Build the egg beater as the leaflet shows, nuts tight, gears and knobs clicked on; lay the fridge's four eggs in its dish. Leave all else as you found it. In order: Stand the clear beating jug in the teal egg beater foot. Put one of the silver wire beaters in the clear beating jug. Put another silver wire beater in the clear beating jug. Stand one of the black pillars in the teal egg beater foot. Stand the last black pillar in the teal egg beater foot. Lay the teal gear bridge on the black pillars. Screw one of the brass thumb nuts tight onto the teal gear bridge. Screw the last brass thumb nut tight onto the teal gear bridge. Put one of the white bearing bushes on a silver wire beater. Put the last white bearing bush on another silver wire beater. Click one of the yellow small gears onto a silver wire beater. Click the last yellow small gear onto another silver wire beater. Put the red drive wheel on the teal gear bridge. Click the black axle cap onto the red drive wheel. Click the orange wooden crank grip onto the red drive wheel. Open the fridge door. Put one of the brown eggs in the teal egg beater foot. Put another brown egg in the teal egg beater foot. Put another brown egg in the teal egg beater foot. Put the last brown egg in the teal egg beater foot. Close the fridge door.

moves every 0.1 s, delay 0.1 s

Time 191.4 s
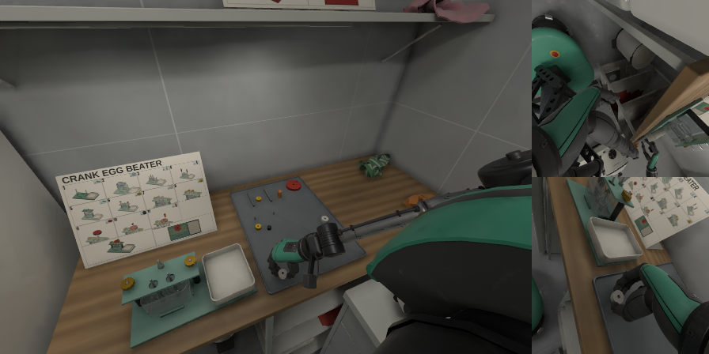C536 R512648337500600500409500542019t515529624i524562626m506563625r490540561l479540555e598547312 L414666254554481582494402482096t515512623i521394624m504394625r487393622l472396602e444602168 E466536

R474461496t502512497i498492498l500500498
R458473493t502514496m500494498r500501497l500501498
R448482492t502515496l500501498e474513525
R446485492i499491497e467514528
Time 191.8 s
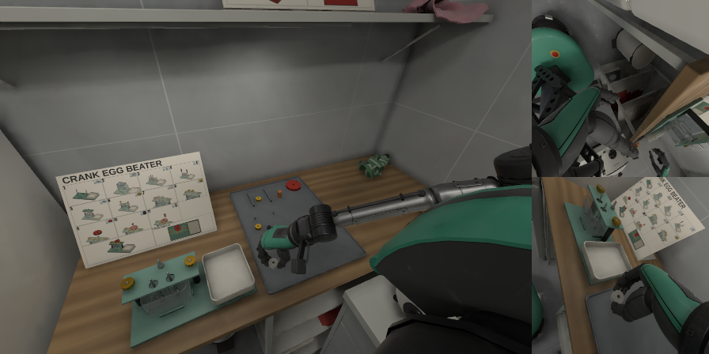C536 R502633336500600500409500542019t515529624i524562626m506563625r490540558l479540553e598545313 L414666254554481582494402481096t515512623i521394624m504394625r487393622l472396602e444602168 E466536

R446485492r499501499l500501499e462513528
R447485490
R447484491500500501500
R447485491r500502499
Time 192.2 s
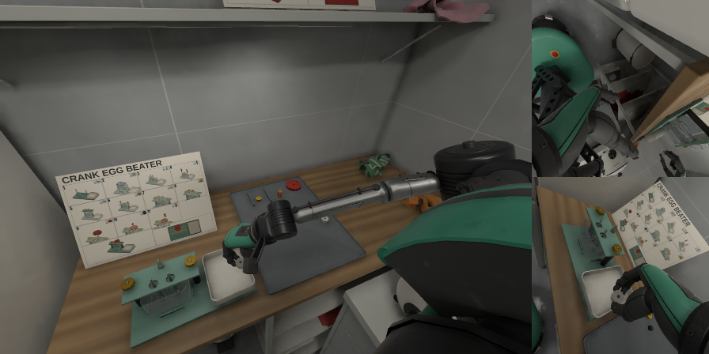C536 R480627331501600500409501542018t515529624i525561626m507563625r490542556l478542551e583550323 L414666254554481582494402482096t515512623i521394624m504394625r487393622l472396602e444602168 E466536

R447485491
R447484491
R447484491e449504512
R448485491e448501509
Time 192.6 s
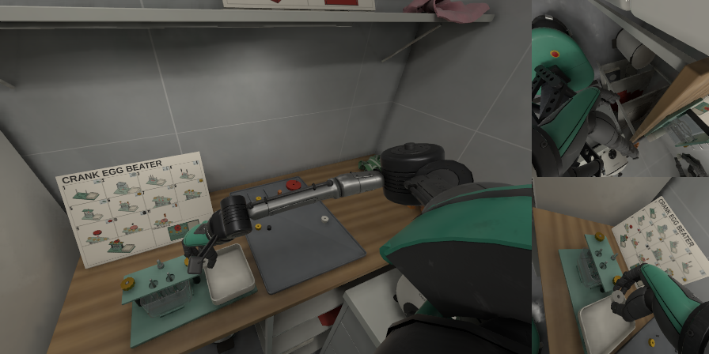C536 R458621328500600500409500542018t515529624i525561626m507563625r490543556l478542551e563555331 L414666254554481582494402482096t515512623i521394624m504394625r487393622l472396602e444602168 E466536

R448485491e448500505
R449487491
R456494492
R466503494
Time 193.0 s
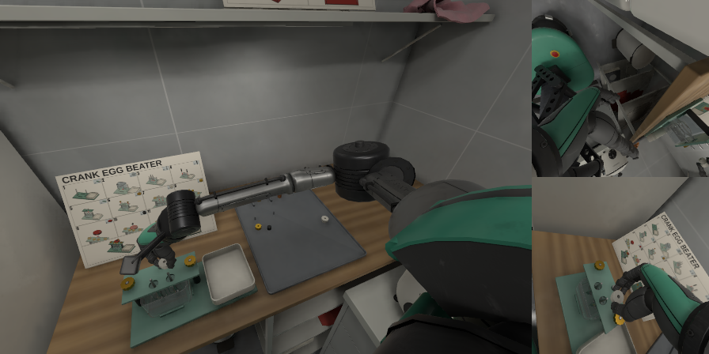C536 R436615324500600500409501542018t515529624i525561626m507563625r490543556l478542551e542555333 L414666254554481582494402482096t515512623i521394624m504394625r487393622l472396602e444602168 E466536

R482512497
R494515499
R501511500
hold
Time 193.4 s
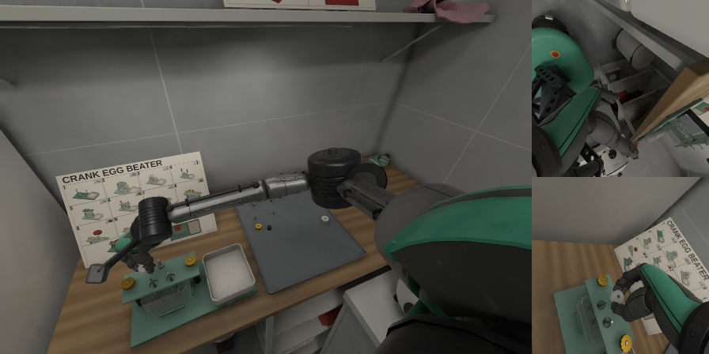C536 R427618322500600500409500542018t515529624i525561626m507563625r490543556l478542551e532558331 L415666254554481582494402482096t515512623i521394624m504394625r487393622l472396602e445602168 E466536

hold
hold
hold
R503503496
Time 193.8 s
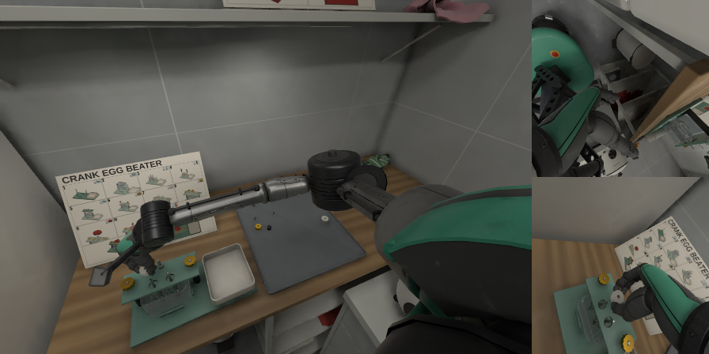C536 R427619322500600500409500542018t515529624i525561626m507563625r490543556l478542551e532559331 L414666254554481582494402482096t515512623i521394624m504394625r487393622l472396602e444602168 E466536

R505505492
R506505492
R504503494
R502504498
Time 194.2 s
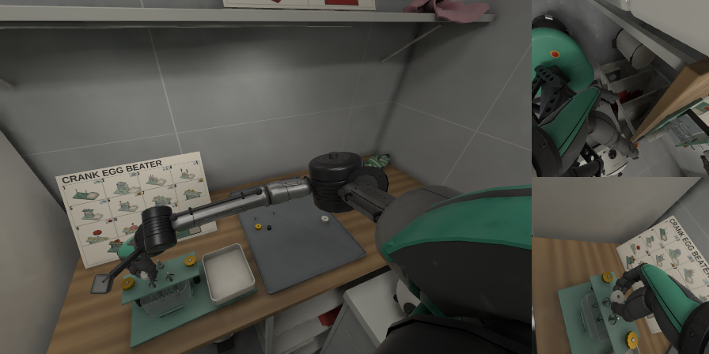C536 R429621320500600500409500542018t515529624i525561626m507563625r490543556l478542551e533560331 L414666254554481582494402482096t515512623i521394624m504394625r487393622l472396602e444602168 E466536

R500505501
R499505502
R499504501
hold
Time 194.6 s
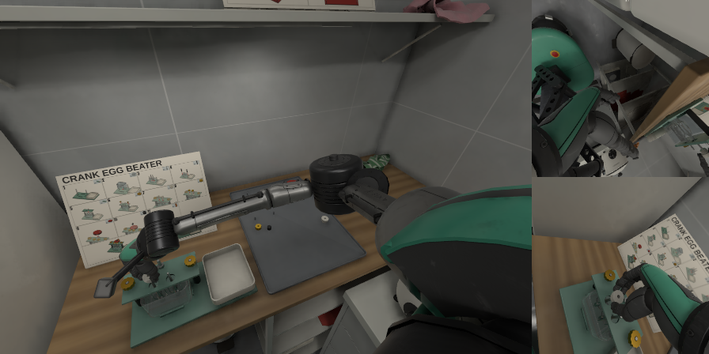C536 R429622320500600500409500542018t515529624i525561626m507563625r490543556l478542551e534561331 L414666254554481582494402482096t515512623i521394624m504394625r487393622l472396602e444602168 E466536

hold
hold
R501504499e499498500
R501509499
R501513500
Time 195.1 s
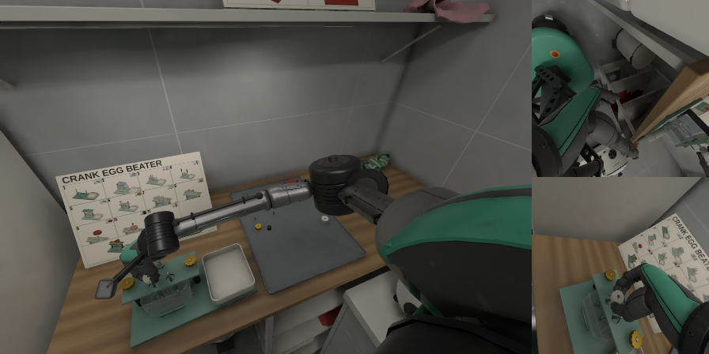C536 R429624320500600500409500542018t515529624i525561626m507563625r490543556l478542551e533561330 L414666254554481582494402482096t515512623i521394624m504394625r487393622l472396602e444602168 E466536

R500515500t503515496
R500511500
Rt502511497i498494498m499496498
R501501500t500504499i499498499m500499499
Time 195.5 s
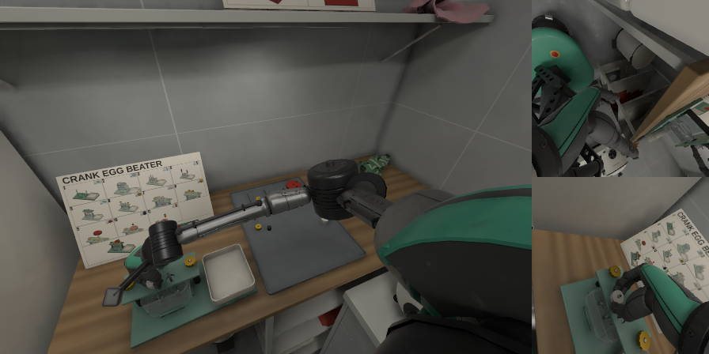C536 R429629320500600500409500542018t515529624i525561626m507563625r490543556l478542551e533563329 L414667254554481582494402482096t515512623i521394624m504394625r487393622l472396602e444602168 E466536

Rt499500500i500501500m500501500
Rt500499500i500501500m501502500
Rt500498500i500502500m500502500
Rt500498500i500503500m500502500
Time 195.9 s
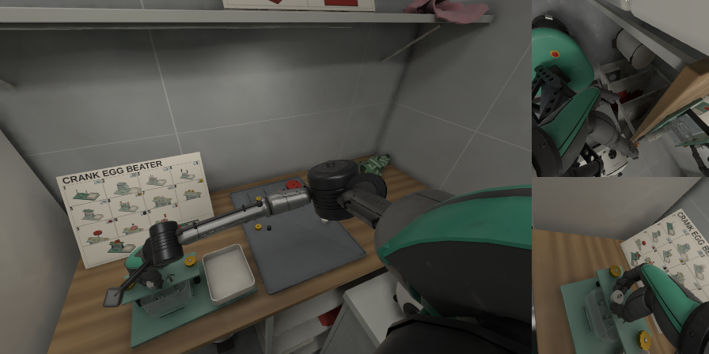C536 R429630320500600500409500542021t515527624i524563626m506564625r490543556l478542551e533563330 L414667254554481582494402482096t515512623i521394624m504394625r487393622l472396602e444602168 E466536

Rt500494500i500508500m500505500r500499501l500499501
R500501500t500491500i500511500m500507500r500499502
Rt500491500i500511500r500498506l501498505
Ri499508500r500499504l501499504
